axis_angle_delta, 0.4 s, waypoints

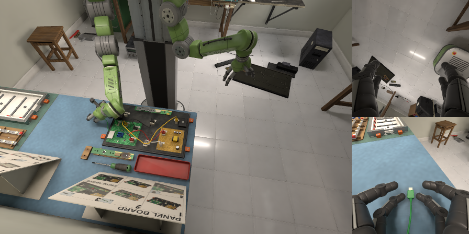R 401 -255 31, -22 -74 -64, -96 28 0, 44, tips 18 -30 130, 18 30 131, -18 20 146, -18 -19 146. L 126 524 175, -17 20 -96, 35 -90 -25, 126, tips 18 74 147, 18 -74 147, -18 -74 147, -18 74 147. Base. Camera 870 282 825, -55 -8 -83, -16 99 1

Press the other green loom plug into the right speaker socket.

right position: -0.1 -0.1 -0.3; rotation: 0.48 -0.08 0.87 0.3; gripper: 4.4; index: 0.0 -0.1 -0.1; middle: 0.0 0.0 0.0; ring: 0.0 -0.1 0.0
left position: 0.0 0.0 0.0
base: 0.0 0.0 0.0
